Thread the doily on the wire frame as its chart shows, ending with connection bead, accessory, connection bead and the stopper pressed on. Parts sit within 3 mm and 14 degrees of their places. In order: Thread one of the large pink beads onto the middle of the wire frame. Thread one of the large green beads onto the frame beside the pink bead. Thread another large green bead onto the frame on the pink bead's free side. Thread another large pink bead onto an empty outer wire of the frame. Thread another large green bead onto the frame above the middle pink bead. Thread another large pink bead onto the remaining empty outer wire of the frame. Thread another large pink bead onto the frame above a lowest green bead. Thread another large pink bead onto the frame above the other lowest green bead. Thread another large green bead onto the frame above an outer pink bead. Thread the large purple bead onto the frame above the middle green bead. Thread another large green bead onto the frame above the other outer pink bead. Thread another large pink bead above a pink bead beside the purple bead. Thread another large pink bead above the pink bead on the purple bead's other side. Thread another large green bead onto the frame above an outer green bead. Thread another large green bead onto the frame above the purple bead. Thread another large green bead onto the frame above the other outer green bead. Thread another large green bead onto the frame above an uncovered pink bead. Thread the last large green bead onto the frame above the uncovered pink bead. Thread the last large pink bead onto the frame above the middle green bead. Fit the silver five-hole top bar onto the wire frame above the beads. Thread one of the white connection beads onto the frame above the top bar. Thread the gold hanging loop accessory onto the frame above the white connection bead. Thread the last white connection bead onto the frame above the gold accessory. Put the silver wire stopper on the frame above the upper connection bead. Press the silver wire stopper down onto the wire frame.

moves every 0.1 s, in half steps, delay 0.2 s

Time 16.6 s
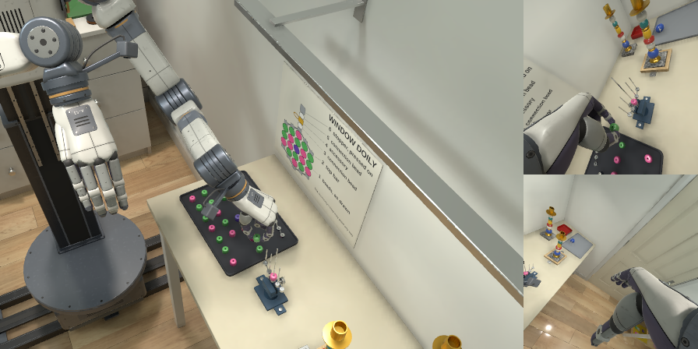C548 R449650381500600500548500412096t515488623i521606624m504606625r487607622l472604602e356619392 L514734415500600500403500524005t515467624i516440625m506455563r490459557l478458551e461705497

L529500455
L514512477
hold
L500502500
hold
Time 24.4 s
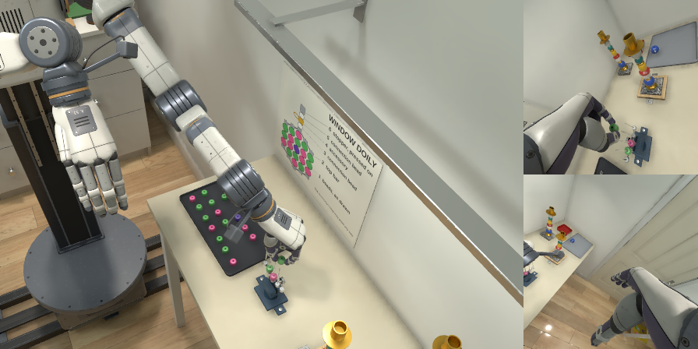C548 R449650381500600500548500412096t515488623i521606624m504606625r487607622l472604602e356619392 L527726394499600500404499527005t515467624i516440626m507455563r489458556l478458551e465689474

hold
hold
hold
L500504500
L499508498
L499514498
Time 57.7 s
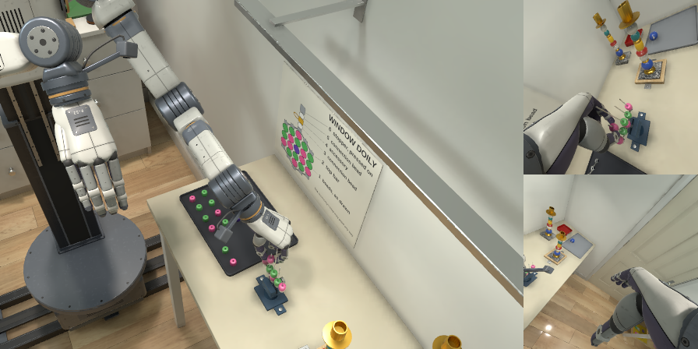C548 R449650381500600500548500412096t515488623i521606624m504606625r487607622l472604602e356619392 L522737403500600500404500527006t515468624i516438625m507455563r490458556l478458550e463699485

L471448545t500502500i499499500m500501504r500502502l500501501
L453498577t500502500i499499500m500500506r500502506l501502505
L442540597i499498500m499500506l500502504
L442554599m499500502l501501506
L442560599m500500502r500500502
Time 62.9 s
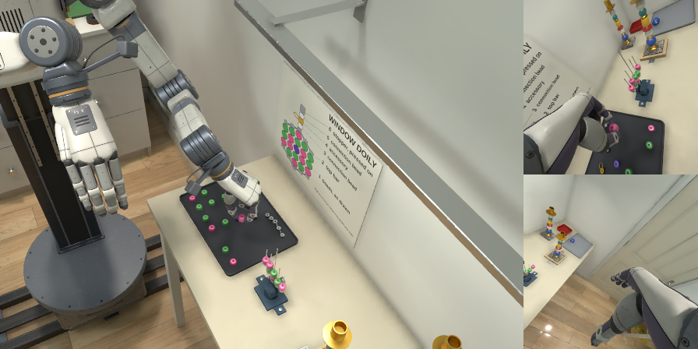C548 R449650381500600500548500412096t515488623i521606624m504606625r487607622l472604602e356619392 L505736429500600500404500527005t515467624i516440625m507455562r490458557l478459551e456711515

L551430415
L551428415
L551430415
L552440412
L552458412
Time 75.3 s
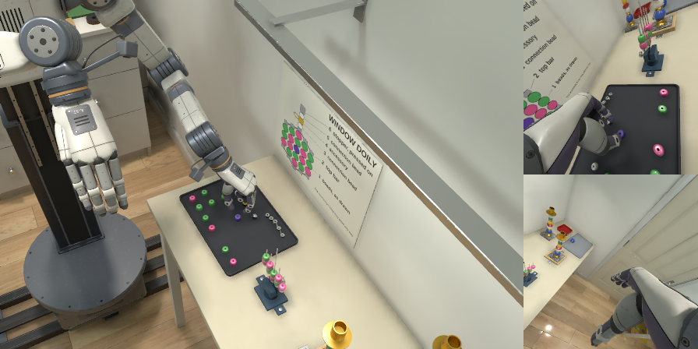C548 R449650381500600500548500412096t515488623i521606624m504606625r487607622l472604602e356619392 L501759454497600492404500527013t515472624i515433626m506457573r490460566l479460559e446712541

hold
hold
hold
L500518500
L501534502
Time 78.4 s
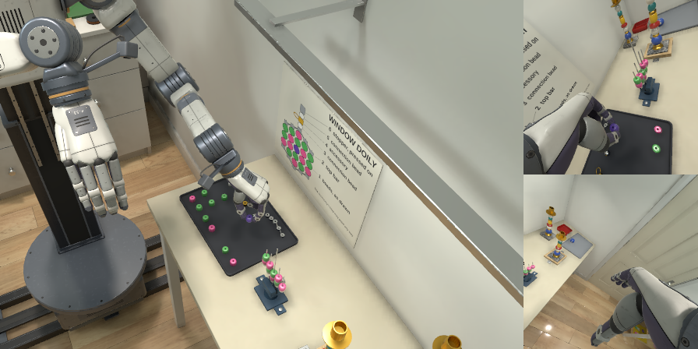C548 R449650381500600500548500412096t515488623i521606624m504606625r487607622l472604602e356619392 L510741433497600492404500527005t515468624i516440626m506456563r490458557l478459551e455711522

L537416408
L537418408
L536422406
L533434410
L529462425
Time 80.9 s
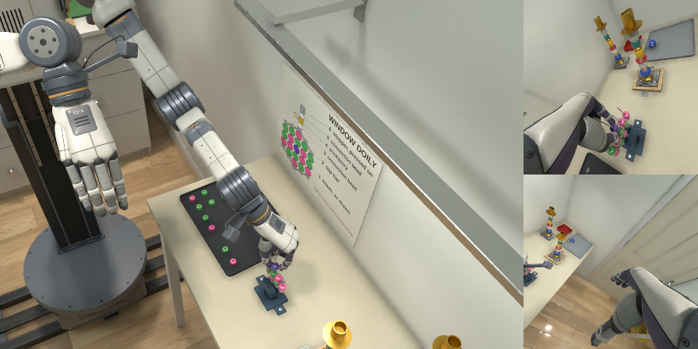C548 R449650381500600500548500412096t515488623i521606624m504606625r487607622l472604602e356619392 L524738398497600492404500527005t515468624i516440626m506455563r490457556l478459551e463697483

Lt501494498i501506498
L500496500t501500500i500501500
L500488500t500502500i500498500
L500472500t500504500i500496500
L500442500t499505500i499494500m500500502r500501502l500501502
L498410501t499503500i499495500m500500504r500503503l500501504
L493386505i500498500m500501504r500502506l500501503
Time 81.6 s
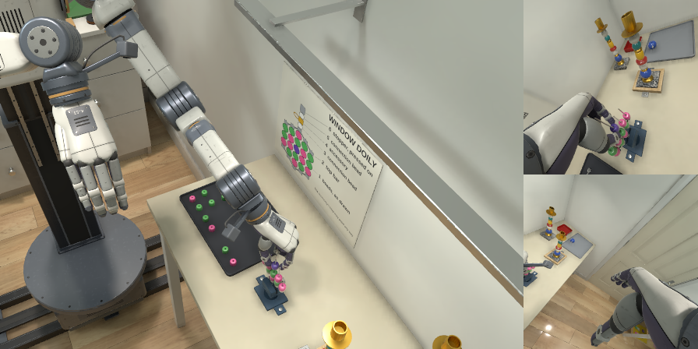C548 R449650381500600500548500412096t515488623i521606624m504606625r487607622l472604602e356619392 L524736398498600492404500527009t516470625i516438626m506455563r490457556l478459551e464697483

L485392515m500501507r500501504l501501505
L466448537502502499500m500500504
L448516555502506499500m500499504r500500502l501501504
L436574564504510500500m500500502r500500502l500500502e477560584
L439592561506512499500m500500502r500500502
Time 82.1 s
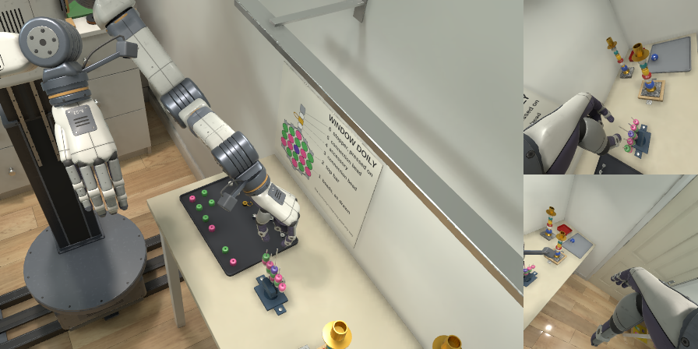C548 R449650381500600500548500412096t515488623i521606624m504606625r487607622l472604602e356619392 L522715401498600492404500527014t515473625i515433626m507456570r490460562l479461557e467695484

L442600558506512499500m500500502r500500502l500500501
L441600556506512498500r500500502
L441600556506512498500m500500502
L442600558506512498500
L445600554506510499500
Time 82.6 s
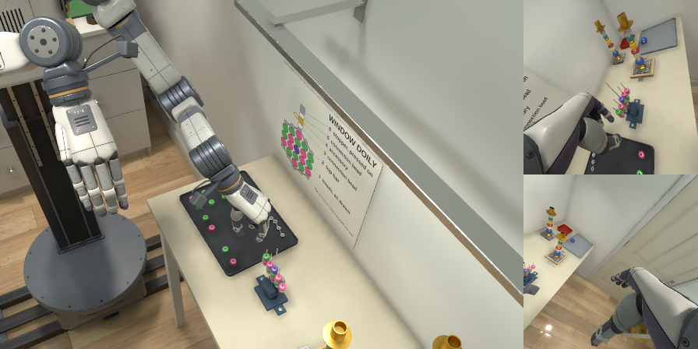C548 R449650381500600500548500412096t515488623i521606624m504606625r487607622l472604602e356619392 L507735415499600496407500536014t515473625i515433626m507456573r490460565l478461560e460707503

L450598550504510500500
L464586533e476512545
L480568519502504499500
L494538507
hold
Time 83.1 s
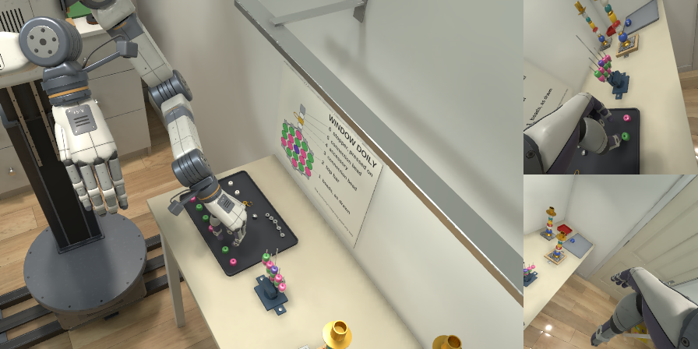C548 R449650381500600500548500412096t515488623i521606624m504606625r487607622l472604602e356619392 L495758427499600500410499544014t515473625i515433626m507456574r490460566l478461560e451714518

hold
hold
L500516500
L499532498
L499538498
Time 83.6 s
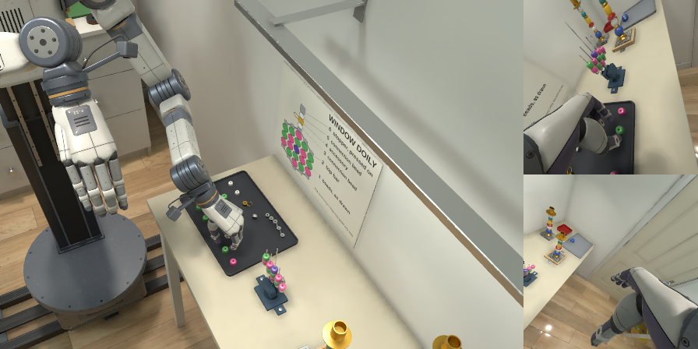C548 R449650381500600500548500412096t515488623i521606624m504606625r487607622l472604602e356619392 L494762428500600500410500544014t515473625i515433626m507456574r490460566l478461560e450714519

L499528498
L500514500
hold
hold
hold
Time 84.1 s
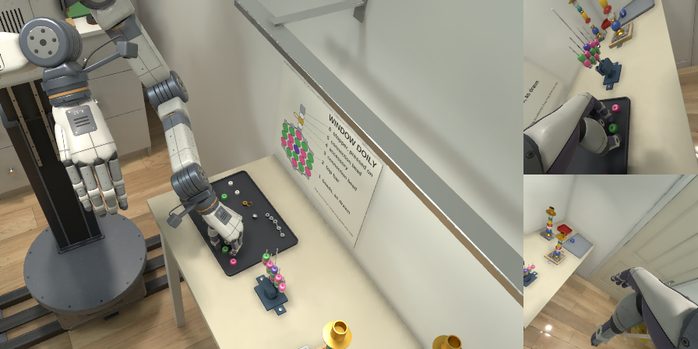C548 R449650381500600500548500412096t515488623i521606624m504606625r487607622l472604602e356619392 L494769427500600500410500544014t515473625i515433626m507456574r490460566l478461560e449715519

Lt500494500i500506500
hold
Lt500495500i500507500
Lt500495500i501507500
Lt501496499i501505499
Lt501492497i502509496m500500498r500499498l501500498
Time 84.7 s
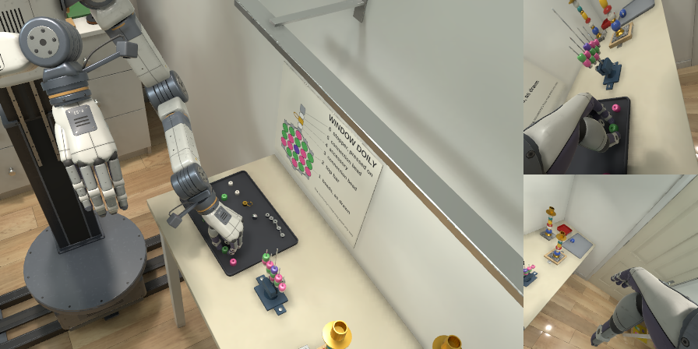C548 R449650381500600500548500412096t515488623i521606624m504606625r487607622l472604602e356619392 L494769428500600500410500544006t515469625i515439626m507456574r490460566l478461560e449715519

Lt501488496i502512495m500500497r500500497
Lm500500497r500500497l501500497
Lt501487496m500500497r500500497
L500498500m500500497r500500497l501500497
L502480499m500500497r500500497
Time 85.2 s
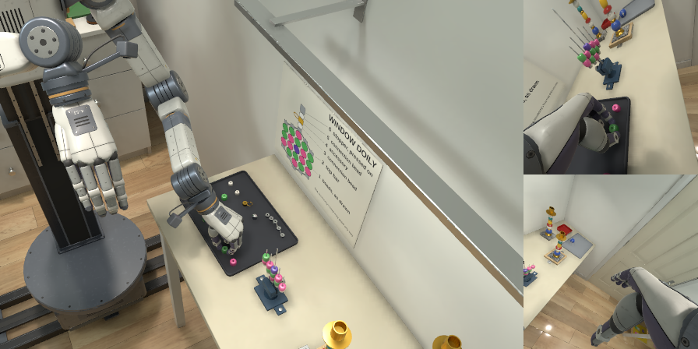C548 R449650381500600500548500412096t515488623i521606624m504606625r487607622l472604602e356619392 L494769428500600500410500544005t515468624i516441625m507456571r490460563l479461557e449715519

L505450496
L515422485500498500500t501489497m500500497r500499497l500500498
L528402468500494500500
L539394453500492500500
L544394446500490500500t502488496m500500497r499499498l500499498e539472429
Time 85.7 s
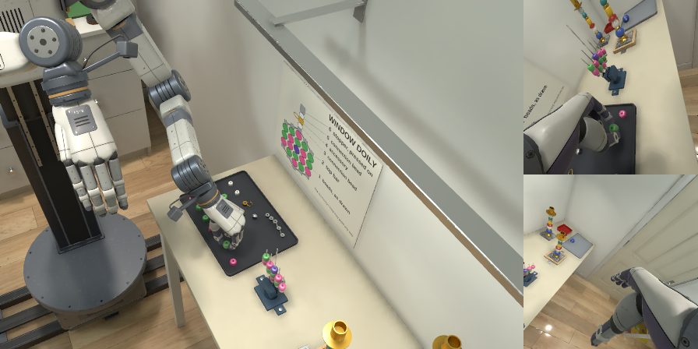C548 R449650381500600500548500412096t515488623i521606624m504606625r487607622l472604602e356619392 L496759426500600500410500543005t515468624i516440625m507456567r491460559l479461554e450714518

L548396445500490500500e541466424
L550396444500490500500
L550396444500490500500t501488497m500499498r500498499l500499499
L548396445500490500500
L553402440500490500500
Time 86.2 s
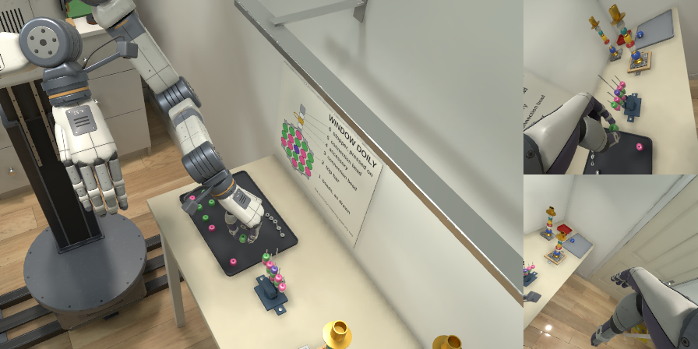C548 R449650381500600500548500412096t515488623i521606624m504606625r487607622l472604602e356619392 L506734414500600500407500536005t515468624i516440625m507456564r490459556l479460552e459708502

L558412434500490500500
L567434423500492500500
L575466416499494498500
L568510425499496498500
L549560446
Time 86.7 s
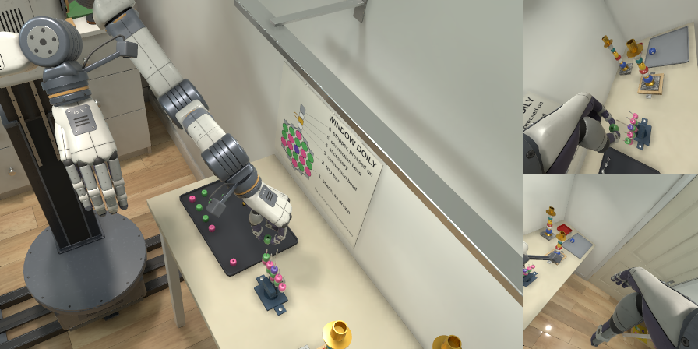C548 R449650381500600500548500412096t515488623i521606624m504606625r487607622l472604602e356619392 L520714398499600500404499529005t515468624i516440625m507455562r490457556l478459551e466693481

L526588474
L509588492
L503560501
L497532503
L498510501
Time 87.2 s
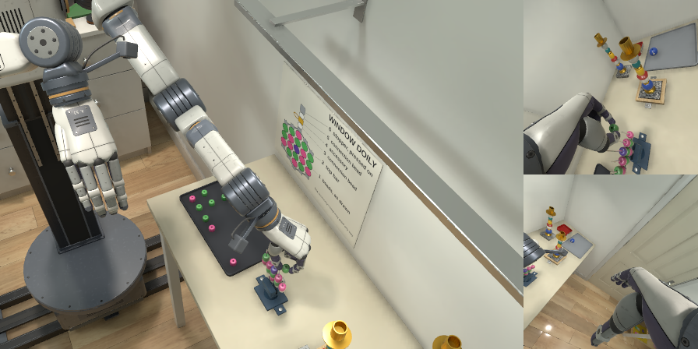C548 R449650381500600500548500412096t515488623i521606624m504606625r487607622l472604602e356619392 L529728389500600500404500528005t515468624i516440625m507455562r490457556l478459551e466684469

hold
hold
L500506500
L502512499
L500522500
L500526500
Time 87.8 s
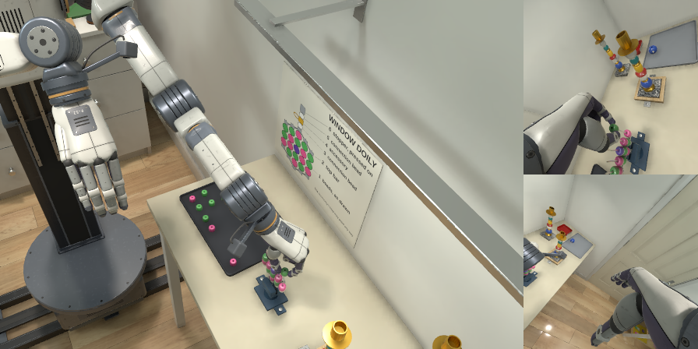C548 R449650381500600500548500412096t515488623i521606624m504606625r487607622l472604602e356619392 L529730389500600500404500528005t515468624i516440625m507455562r490457556l478459551e465685470

L500534500
L500538500
L500528500
L500514500
hold
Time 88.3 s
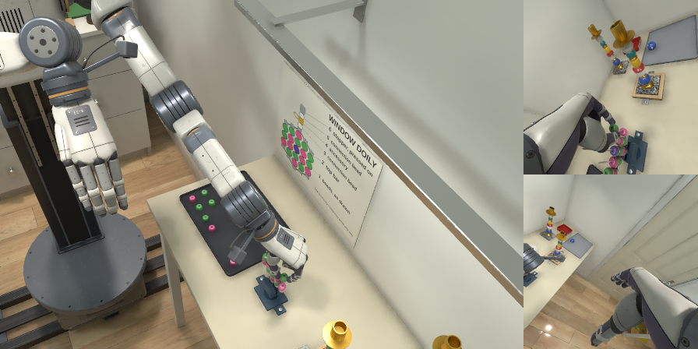C548 R449650381500600500548500412096t515488623i521606624m504606625r487607622l472604602e356619392 L529737389500600500404500528005t515468624i516440625m507455562r490457556l478459551e464686469

hold
hold
L500498500t501494498i501506498
L500496500t500499500i500501500
L501488502t500502500i500498500
L501474502t500504500i500496500
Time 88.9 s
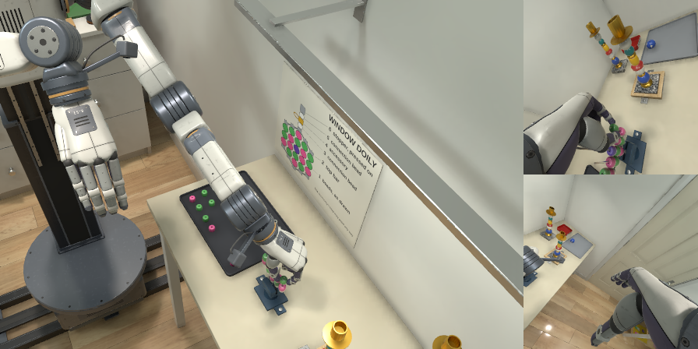C548 R449650381500600500548500412096t515488623i521606624m504606625r487607622l472604602e356619392 L529738389500600500404500528006t515468624i516440626m507455562r490457556l478459551e463686469

L500442500t500505500i499494500m500500502r500501502l500501501
L499414503i499495500m500503504r500503503l500502505
L491392510t500501500i499498500m500501505r500501505e520494515
L479396527m499501508r500501503e520506526
L458430553r500500502l501500502e511536552
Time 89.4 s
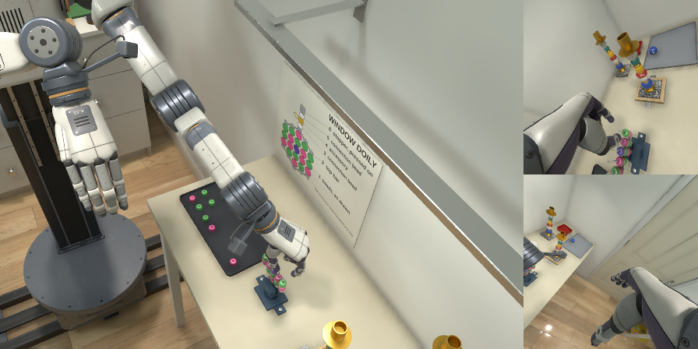C548 R449650381500600500548500412096t515488623i521606624m504606625r487607622l472604602e356619392 L529726390500600500404500527014t515473625i515433626m507456565r490459558l478461554e465685470

L440474578m500500505r500500502l501500502e497562575
L428518592501504502500m500500502r500500502e488576594
L428542592501506502500m500500502r500500502l500500502
L432564586501508502500r500500502
L436574580501510502500r500500502l500500502
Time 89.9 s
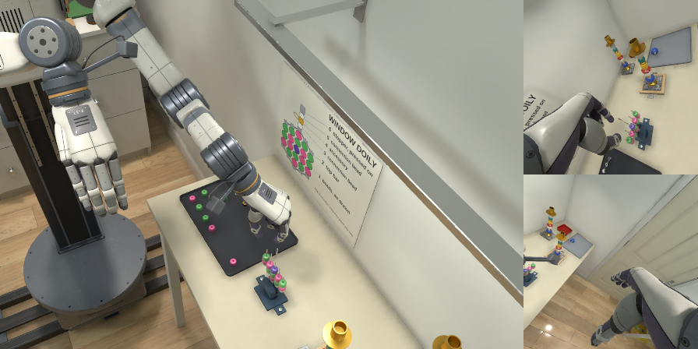C548 R449650381500600500548500412096t515488623i521606624m504606625r487607622l472604602e356619392 L517717404501600499404501529013t515473624i515433626m506457573r490459562l479461557e466694483

L437582577503510501500r500500502
L439580576501510502500
L440580578501508502500r500501501
L440580578500508500500r500501501
L439580576500510500500e465520602
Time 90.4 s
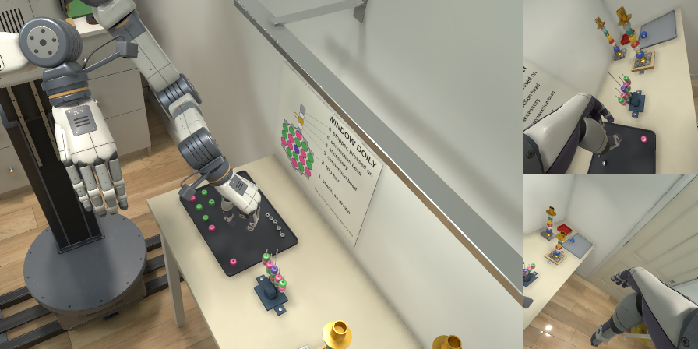C548 R449650381500600500548500412096t515488623i521606624m504606625r487607622l472604602e356619392 L502734422500600500407500536013t515473624i515433626m506457574r490459565l478461560e459708506

L440580574500510500500e465512602
L442582573501508502500
L448580566501506502500
L463574546500504500500
L480560524
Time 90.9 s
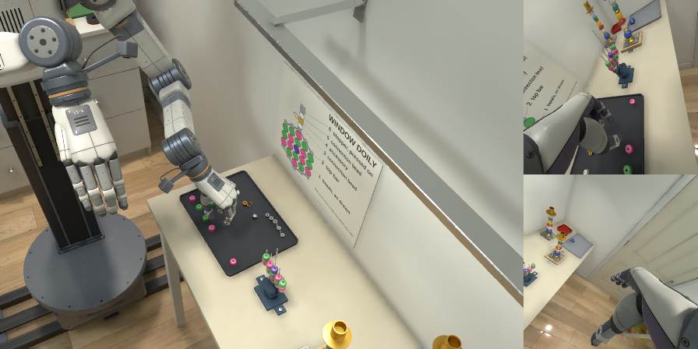C548 R449650381500600500548500412096t515488623i521606624m504606625r487607622l472604602e356619392 L488752440500600500409500542013t515473624i515434626m506457574r490460566l478461560e450713530

L492538508
hold
hold
hold
hold
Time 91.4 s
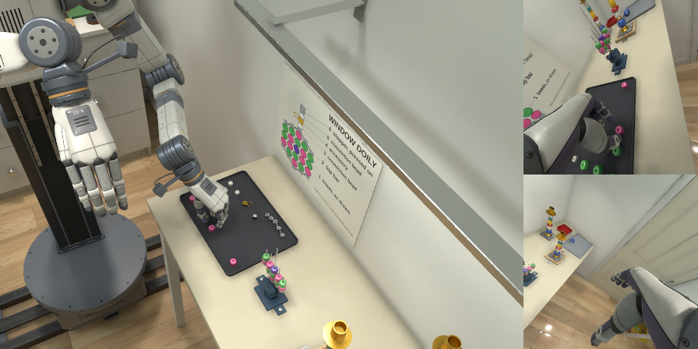C548 R449650381500600500548500412096t515488623i521606624m504606625r487607622l472604602e356619392 L484763445500600500410500543013t515473624i515434626m506457574r490460566l478461560e444714538

hold
L503518501
L503534501
L501538502
L498526501
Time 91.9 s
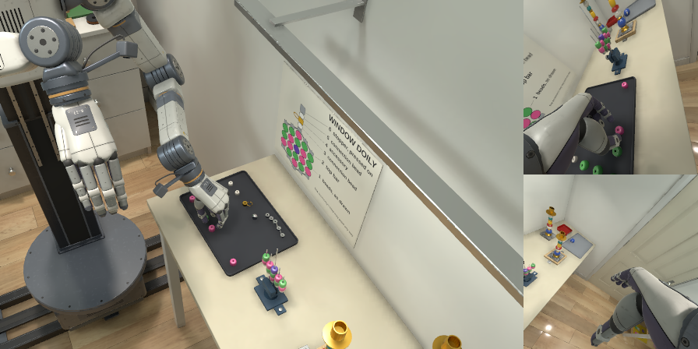C548 R449650381500600500548500412096t515488623i521606624m504606625r487607622l472604602e356619392 L484764445500600500410500543013t515473624i515434626m506457574r490460566l478461560e444714537

L498514501
hold
hold
hold
Lt500495500i501506500
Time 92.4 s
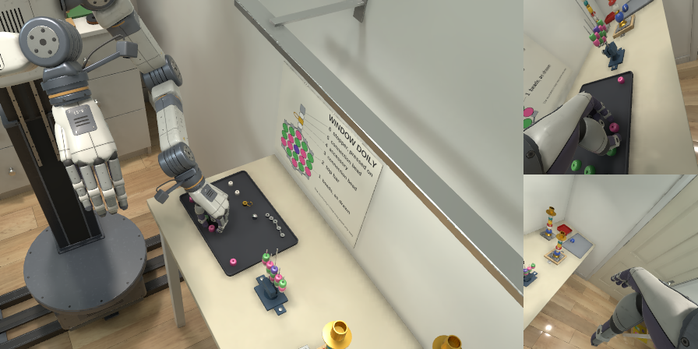C548 R449650381500600500548500412096t515488623i521606624m504606625r487607622l472604602e356619392 L484769445500600500410500543013t515473624i515434626m506457574r490460566l478461560e442715537

hold
Lt500495500i501507500
Lt500495500i500506500
Lt500497499i500504499
Lt501493498i501508497m500500498r500499498l501500498
Lt501489496i502512495m500500497r500500497
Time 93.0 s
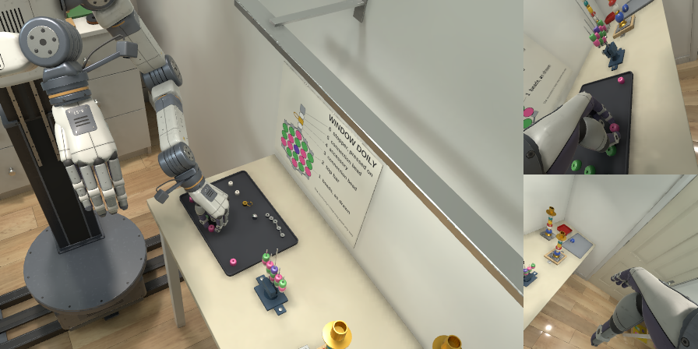C548 R449650381500600500548500412096t515488623i521606624m504606625r487607622l472604602e356619392 L484769445500600500410500543006t515469625i515439627m506457574r490460566l478461560e442715537

Lt501488496m500500497r500500497l501500497
Lt501487496i502511496m500500497r500500497
L500496500m500500497r500500497l501500497
L503480497m500500497r500500497
L509450490m500500497r500500497l500500498e521494493
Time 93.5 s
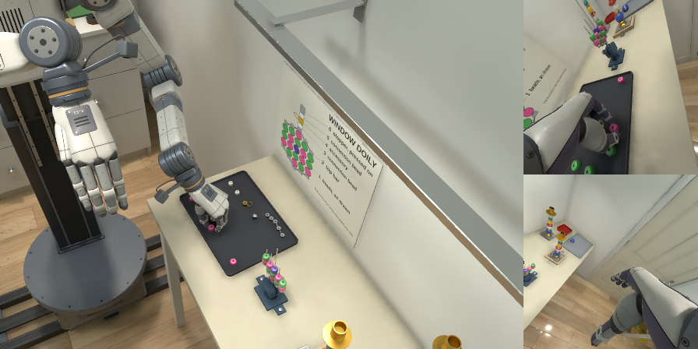C548 R449650381500600500548500412096t515488623i521606624m504606625r487607622l472604602e356619392 L484769445500600500410500543005t515468624i516441625m506456570r490460562l479461556e442715537

L523428473500496500500m500500497r500500497l500500498e532494473
L542416451500492500500
L560418431501488502500m500500497r500499498l500499498
L570420420501488502500
L570426415500486500500
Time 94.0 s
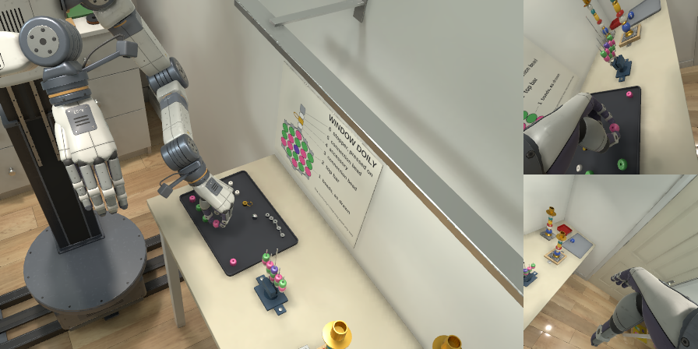C548 R449650381500600500548500412096t515488623i521606624m504606625r487607622l472604602e356619392 L489756439500600500409500541005t515468624i516441625m507456566r491460558l479461553e447714533

L571426417502486499500m500499498r499499499l500499499
L571426417500486500500
L572426419500488500500
L571430417499490498500r500498499l500499499
L571432417
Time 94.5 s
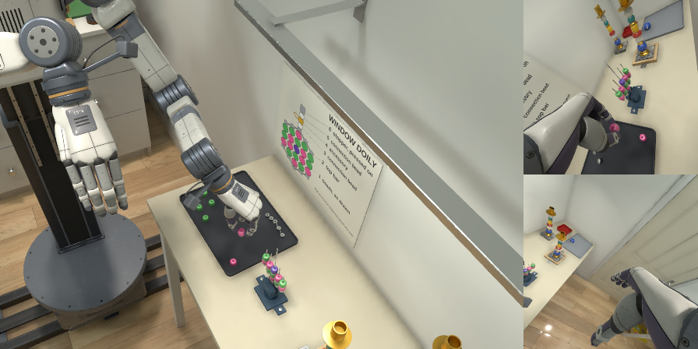C548 R449650381500600500548500412096t515488623i521606624m504606625r487607622l472604602e356619392 L506738420499600500405499530005t515468624i516441625m507455563r490459557l478459551e457710507

L563452425
L547482443
L529506466
L513508486
hold
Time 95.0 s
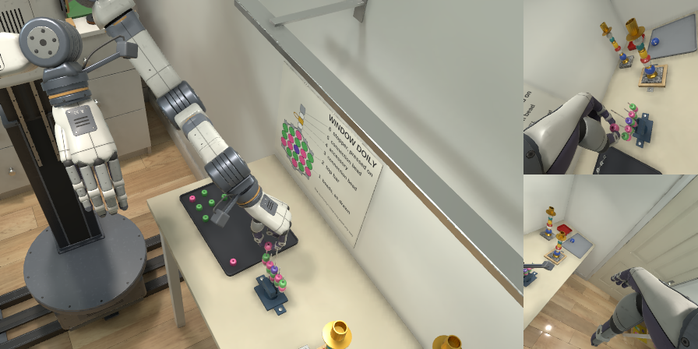C548 R449650381500600500548500412096t515488623i521606624m504606625r487607622l472604602e356619392 L521727403500600501404500527005t515468624i516441625m507455563r490457556l478458550e464698485

L500500500
hold
hold
L501506502
L503512501
L503520501
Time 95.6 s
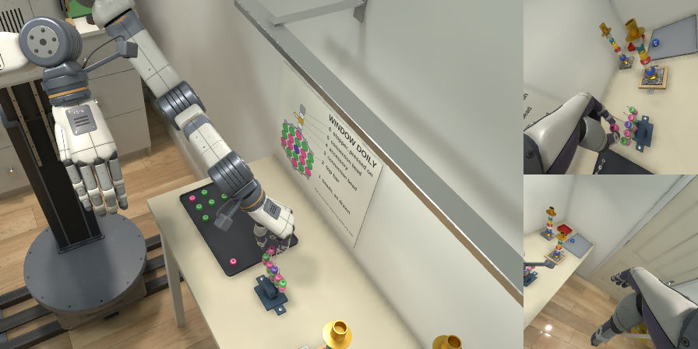C548 R449650381500600500548500412096t515488623i521606624m504606625r487607622l472604602e356619392 L522728402500600500404500527005t515468624i516441625m507455563r490457556l478458550e464697484

L500524500
L500532500
L500538500
L500536500e501504506
L500528500
